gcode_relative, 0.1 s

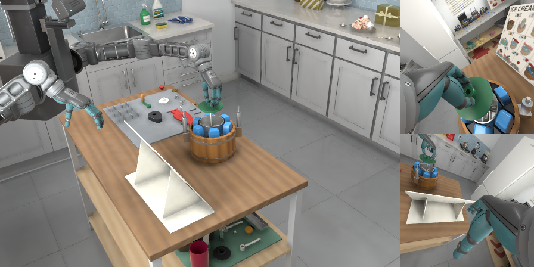R 401 -400 394, 0 0 -100, 98 17 0, 96, tips 15 -12 123, 21 106 124, 4 106 125, -13 107 122. L 734 82 254, -2 -6 -100, -75 66 -2, 23, tips 16 -26 124, 24 -64 126, 6 -63 125, -11 -43 56. Base. Camera 1088 -1455 1035, -22 83 -51, 97 23 -6

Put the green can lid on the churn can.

T2 G91 G1 X-0.1 Y0.1 Z-3.5 A0.0 B0.0 C0.0 S8.0
